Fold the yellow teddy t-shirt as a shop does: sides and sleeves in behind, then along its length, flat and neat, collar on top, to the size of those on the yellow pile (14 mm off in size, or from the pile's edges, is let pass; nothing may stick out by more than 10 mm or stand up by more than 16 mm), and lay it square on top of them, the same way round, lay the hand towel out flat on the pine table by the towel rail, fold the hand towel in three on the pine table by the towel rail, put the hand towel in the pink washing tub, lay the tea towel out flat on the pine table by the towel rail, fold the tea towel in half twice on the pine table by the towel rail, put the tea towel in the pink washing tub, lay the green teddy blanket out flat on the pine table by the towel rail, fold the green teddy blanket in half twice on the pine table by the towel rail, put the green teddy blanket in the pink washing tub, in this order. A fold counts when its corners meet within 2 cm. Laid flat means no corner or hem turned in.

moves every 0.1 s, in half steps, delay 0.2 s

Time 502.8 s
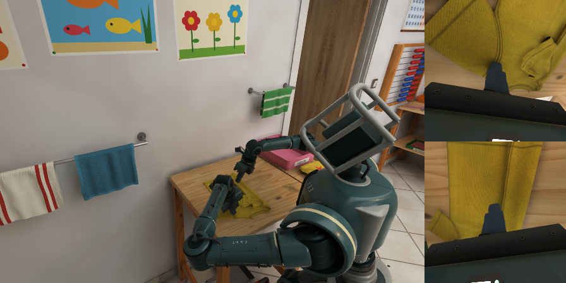C526 R533680505469594512567512573000e620633525 L528693459524594526579466551000e494650374

R416520524517490502500
R424518523515492503500
R452520513510496502500
R483522504504498502500
R497522500 L500502500
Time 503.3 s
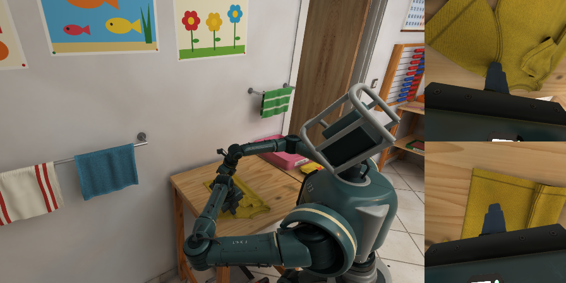C526 R511684512467591524561501579000e602634518 L528693459524594526579466551000e494650374

R499520498
R499522498
R500520500
R500512500
R500504500
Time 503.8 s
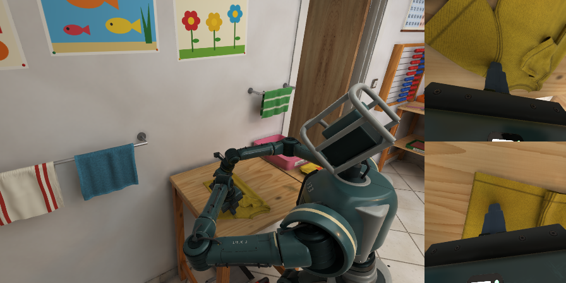C526 R509690513466591525560500580000e600637516 L528693459524594526579466551000e494650374

hold
hold
R492504496 L491502495
R482504491e481496489 L482502491
R477504488e476496486 L478502489
R477504488e479498486 L477502490
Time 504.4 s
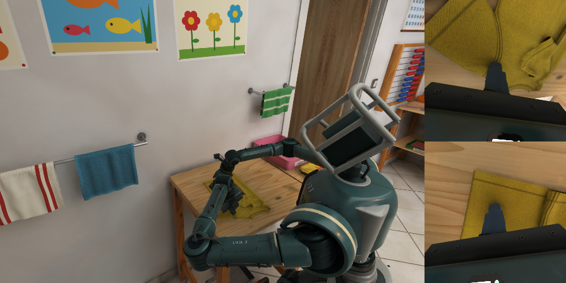C526 R508691512466591525560500580000e600637516 L527693459524594526579466551000e494650374

R478504489 L477502490
R477504488 L478502489
R477504488 L478502489
R479504486 L478502489
R480504488 L478502489
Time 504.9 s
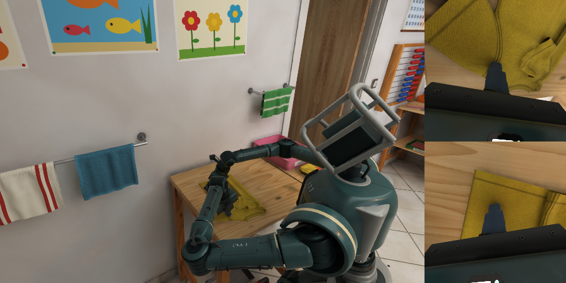C526 R503691509466591525560500580000e594636512 L522693456524594526579466551000e494649369

R478502489 L478502489
R477502488 L478502489
R477504488 L478502489
R478502489 L478502489
R481502489 L480502491
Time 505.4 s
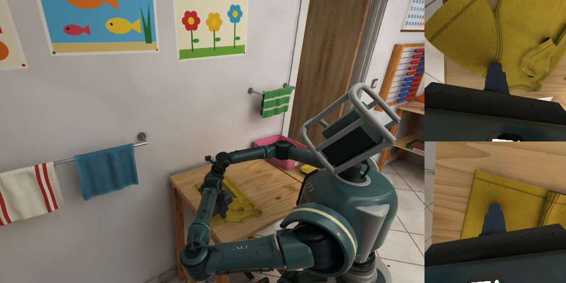C526 R497691506466591525560500580000e589637508 L516693453524594526579466551000e493649366

R487502490 L486502496
R495502497
L500502500
L500502500
L500500500500500500510
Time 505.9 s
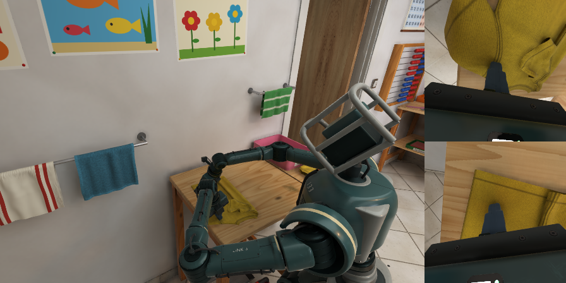C526 R493691504466591525560500580000e586637505 L512693451524594526579466551000e493649363

L500490500500500500506
L497478500500500500508
L497470500
L494470499502502499512
L479476494506502488500
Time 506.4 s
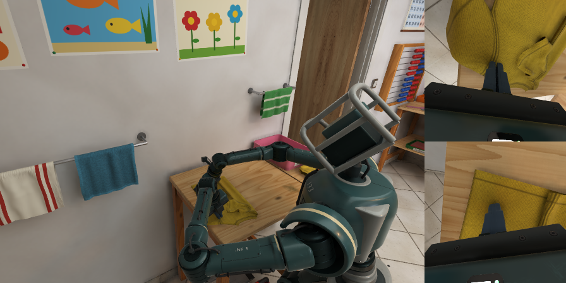C526 R493691504466591525560500580000e586637505 L512690451524594526579466552005e493648363

L463482486508500475508
L456484484510500471500e501502469
L456484484512502470508e501502473
L456482484512502470500
L455486482513500472507
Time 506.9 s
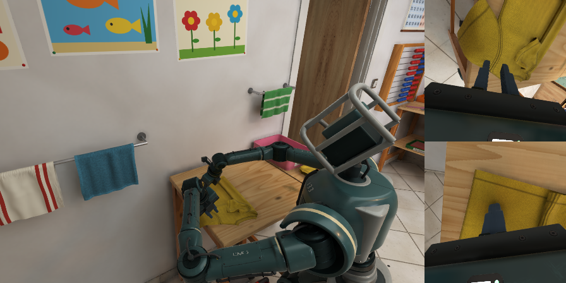C526 R493691504466591525560500580000e586637505 L504684448540586531572450548026e492647358

L457500485514500473500
L460516489516500475506
L462522492517500476500
L462522492517500476506
L463522489515500477500
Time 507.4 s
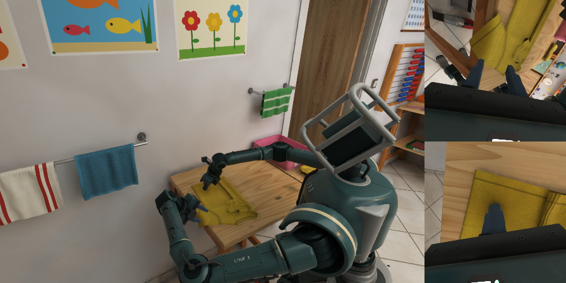C526 R493691504466591525560500580000e586637505 L493683444560568541556427539042e494651355

L461520490515500477506
L461520490515500477500
L464520490514500479500
L479514494510500487500
hold
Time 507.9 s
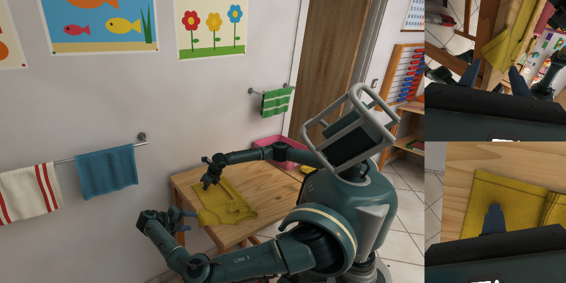C526 R493691504466591525560500580000e586637505 L483689441573547550538412527055e495656360

hold
L498500501
hold
hold
L505510509505496493500
L510520515510494487497
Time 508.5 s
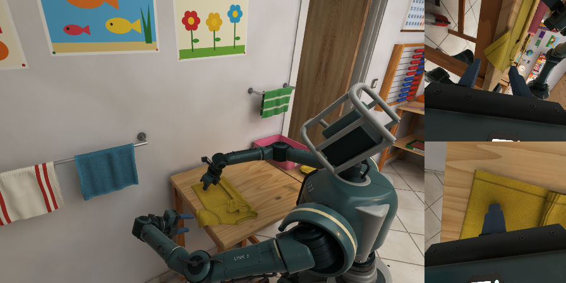C526 R493691504466591525560500580000e586637505 L481690441575542551535409524055e496657364

L511524520512494483500
L512522521512494483500
L512524521512494483500
L512522518512494486500
L517514517507496492500
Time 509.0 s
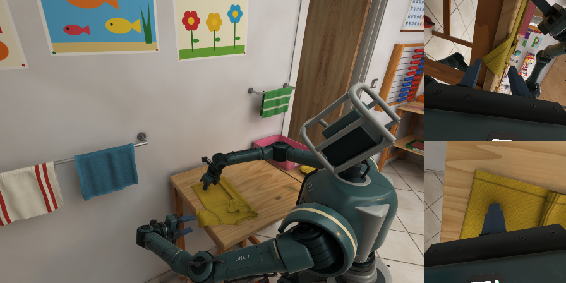C526 R493691504466591525560500580000e586637505 L483695445576527558522404516052e499662368

L523504515
L524500514
L524500514
L524502514e502504486
L522500511500500500495
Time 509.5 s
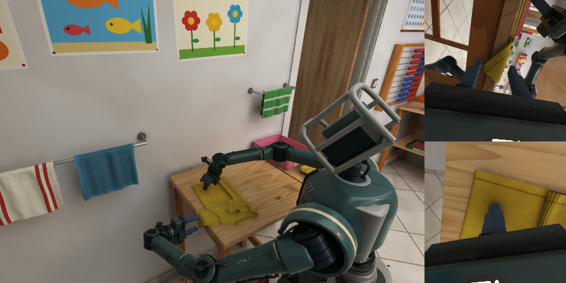C526 R493691504466591525560500580000e586637505 L489697450576521561517402513052e501667369

L512494506
L504490502500500500494
L499490498
L497490500500500500497
L497488500
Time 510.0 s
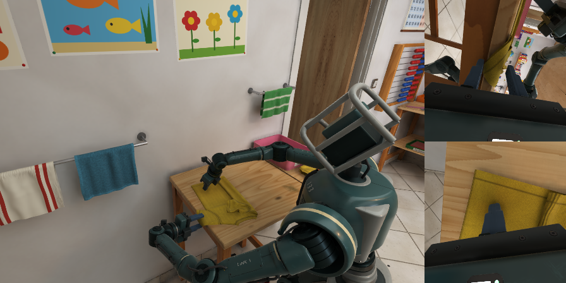C526 R493691504466591525560500580000e586637505 L493696451576521561517402513043e501668366

L499488498502500499494
L496490498
L496494498499500498494
L496494498
L496494498500500500494
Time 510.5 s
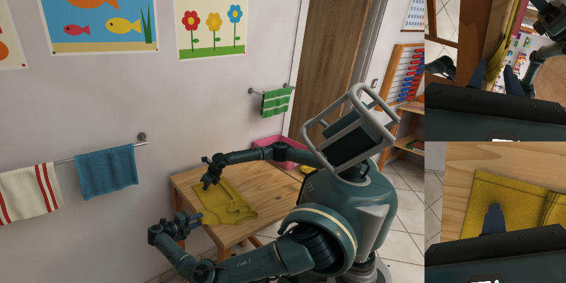C526 R493691504466591525560500580000e586637505 L492693451576521561516402513030e501667365

L496494498
L496494498
L497496500
hold
hold
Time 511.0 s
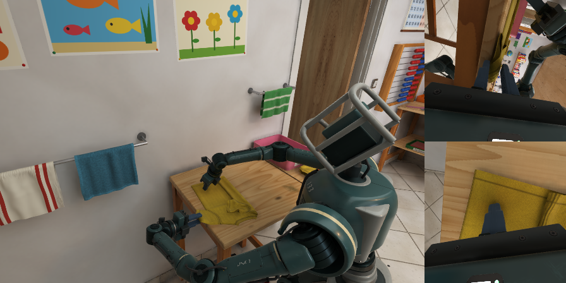C526 R493691504466591525560500580000e586637505 L491691450576521561516402513022e501666364

hold
L500502500500500500495
L500504500500500500490
L499506498
L499506498500500500494
L499506498500500500494
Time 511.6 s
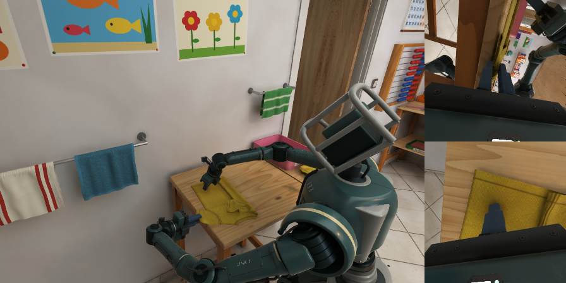C526 R493691504466591525560500580000e586637505 L491692450576521561516402513012e501666365

hold
L498504501
L498502501
hold
hold
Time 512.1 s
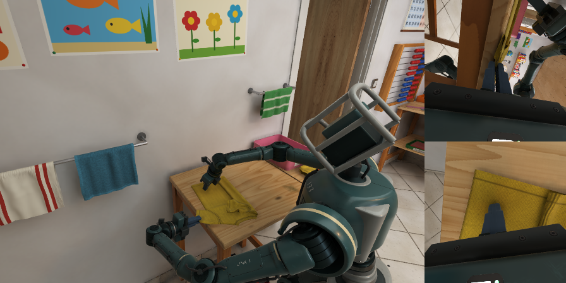C526 R493691504466591525560500580000e586637505 L491693450576520561516402513004e501667365

hold
R497490503 L500490500496500508500
R494478502 L501482502493500513500
R493468503 L503476503493500516500
R495468504 L504478502493500516500
R504466517499502498500 L507478502493500516500
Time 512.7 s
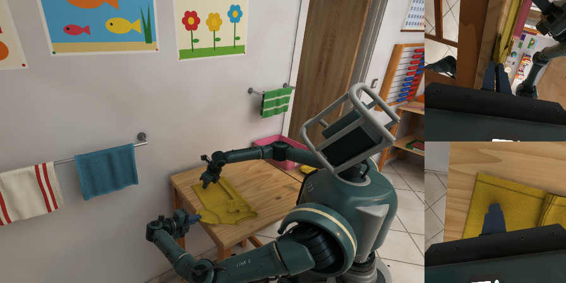C526 R493688505466591525560500580000e585636505 L491690450575527560522404516004e500665363

R514466530496504495500 L507478502493500516500
R519466539496504495500 L508476504493500516500
R520468541496504495500e514476514 L509476505491500518500
R520472541 L512476506491500518500
R519478539 L515476506491500518500e487470490
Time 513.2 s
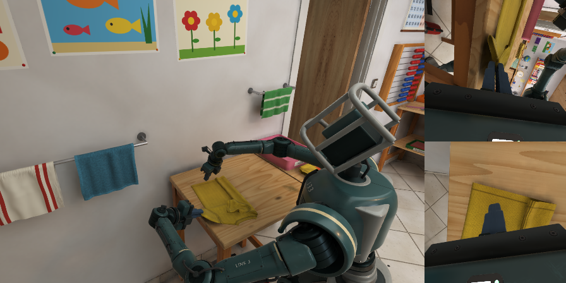C526 R495679511469592524562500578000e586632506 L493684451569543558537410523004e497660358

R518482542 L516474507491500520500e486468496
R517484537 L515474506491500520500
R512490524 L518478509491500520500
R503498507 L519480511491500520500
L520480509491502520500
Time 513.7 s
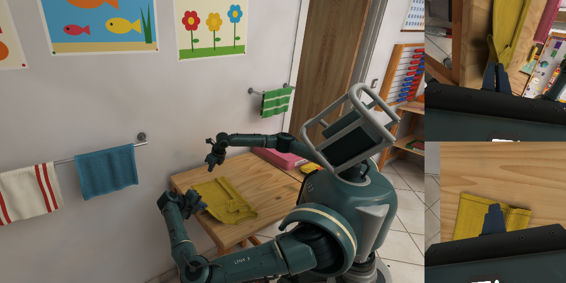C526 R500674522470593523563501578000e591628510 L497678453560560553552421530004e494653356

L522480508489502519500
L524482511491500518500
L524484511492500519500
R500500500 L524486511491500520500
L526486513491500520500
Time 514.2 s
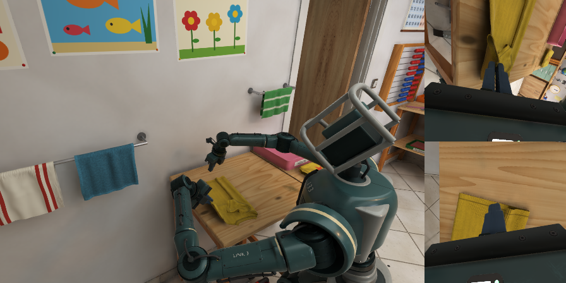C526 R500674522470593524563500578000e592628511 L502673456548574547566434537004e492647358

L528488513491500520500
L527490511491500520500
L527492511489500519500
L526494513489500519500
L528496513491500520500
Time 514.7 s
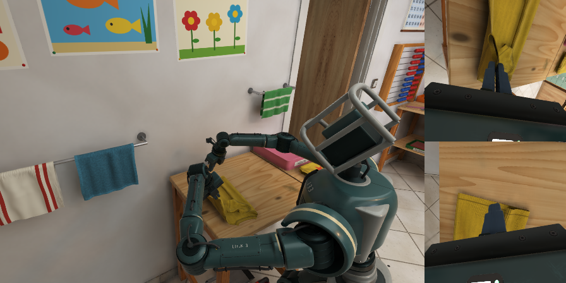C526 R500674522470593524563500578000e592628511 L509669459532586540577452542004e491641364

L528498513491500520500
L528498513491500520500
L527500511491500520500
L526502513491500520500
L526506513489500519500
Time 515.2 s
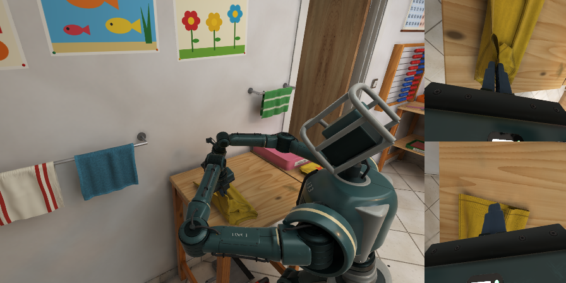C526 R500674522470593524563500578000e591628511 L517669463515593532584471546004e491636374

L526506513489500519500
L524504511491500518500e510478538
L515502506496500511500e507480525
Le501490504
L500500500500502500500
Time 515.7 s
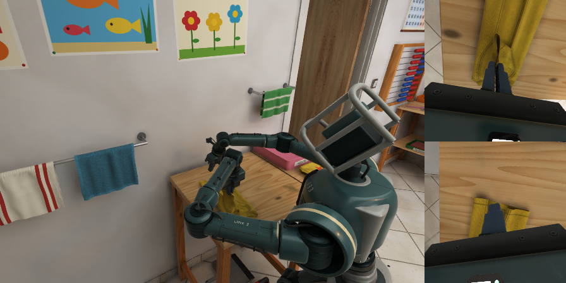C526 R500674522470593524563500578000e592628511 L523670466499597524587490547004e494631385

L500500500
L500502500500500500500
hold
hold
hold
hold
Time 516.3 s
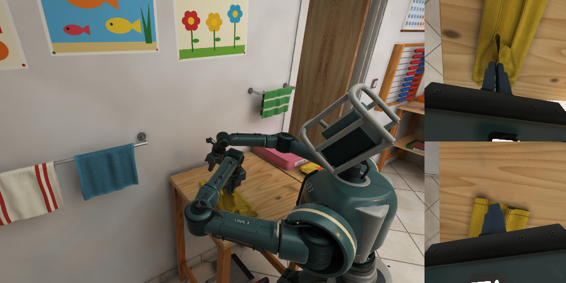C526 R500674522470593524563500578000e592628511 L523670466498597524588490547004e494630386

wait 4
L511506504496500508500
L519510508491500518500
L524512511489500522500
L522512511491500520500
L520514509491500520500
L519516508491500520500
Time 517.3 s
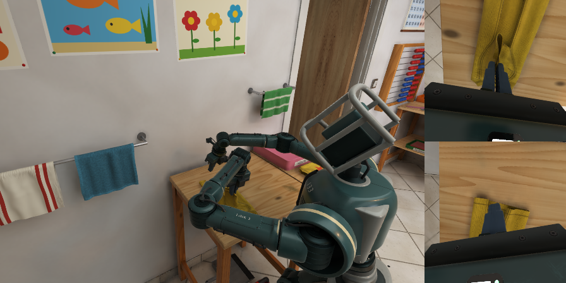C526 R500674522470593524563500578000e592628511 L527672468488597519588501547004e497628393

L519518508491500520500
L516518507491500520500
L513520507491500520500
L512520506492500519500
L512520506492500519500
